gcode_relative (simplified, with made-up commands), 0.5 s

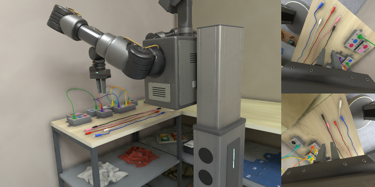R 496 -192 197, 3 9 -100, -96 28 0, 16. L 485 173 197, 2 -5 -100, 93 36 0, 19. Base. Camera -517 761 380, 74 -64 -18, -66 -75 -5

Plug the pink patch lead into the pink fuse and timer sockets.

T1 G91 G1 X-7.4 Y4.8 Z-31.1 A-13.9 B4.0 C3.5 S15.5
T2 G91 G1 X-9.8 Y51.7 Z-31.0 A12.6 B4.5 C-14.3 S19.4
